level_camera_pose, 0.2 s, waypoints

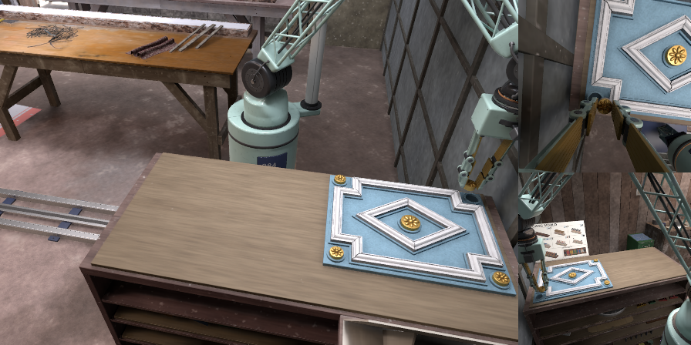R 604 688 811, -2 100 1, -98 -2 19, 33. Base. Camera 786, 1 64 77, 100 -1 0
R651672453498600501402498519033 B500500500

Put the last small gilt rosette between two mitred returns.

R656676452500600500402500519025
